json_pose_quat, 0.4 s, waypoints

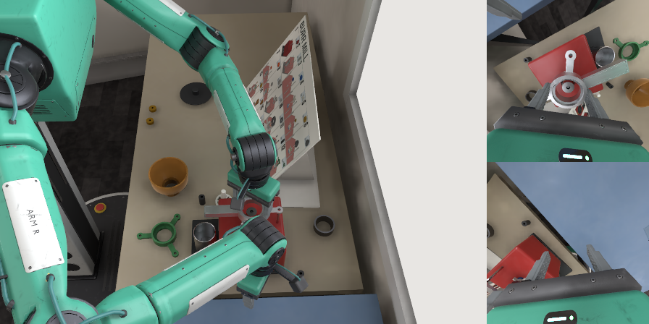R 504 -409 921, 0 -1 -100, -48 -87 1, 74. L 501 -219 944, -1 0 -100, -82 58 0, 68. Base. Camera 457 -802 1887, 2 61 -79, 100 -3 0
{"right": {"position": [0.504, -0.409, 0.921], "rotation": [0.004, 0.968, -0.250, -0.001], "gripper": 0.074}, "left": {"position": [0.501, -0.219, 0.944], "rotation": [0.004, 0.460, -0.888, 0.000], "gripper": 0.068}, "base": [0.000, 0.000, 0.000]}

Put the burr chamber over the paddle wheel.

{"right": {"position": [0.504, -0.409, 0.922]}, "left": {"position": [0.500, -0.219, 0.940], "rotation": [0.005, 0.460, -0.888, -0.001], "gripper": 0.060}}
